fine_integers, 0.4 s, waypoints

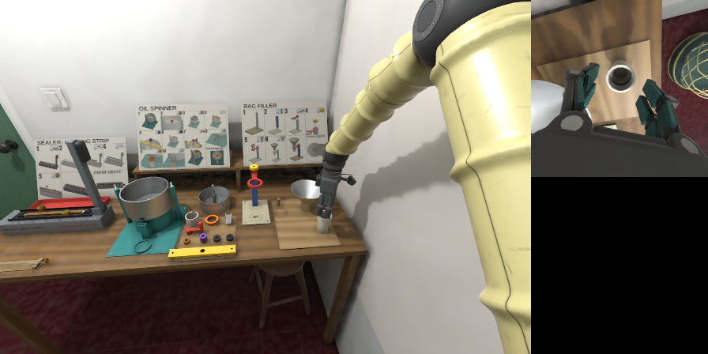R 808 -220 122, 0 0 -100, -92 39 -1, 72. Camera 140 1 666, 85 1 -52, 1 -100 0
80821,-21997,12218,-17371,26139,-66,7230

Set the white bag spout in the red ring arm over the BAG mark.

80475,-22030,8419,-17389,26157,-41,7095
